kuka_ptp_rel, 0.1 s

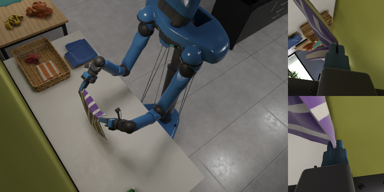R joints -5 26 120 2 -100 -86, 641 -165 1205, 72 9 -69, 69 0 72, 3. L joints 7 28 96 59 -89 78, 652 91 1172, 40 -82 -42, 72 0 69, 3. Torso joints 762. Base. Camera 962 768 2554, -39 -40 -83, -79 60 8

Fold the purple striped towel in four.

R: PTP_REL {A1 0.01, A2 -0.31, A3 -0.31, A4 0.08, A5 -0.07, A6 0.19}
R: GRIP(0.0)
L: PTP_REL {A1 0.02, A2 -0.67, A3 -0.34, A4 0.03, A5 0.50, A6 -0.88}
L: GRIP(1.4)
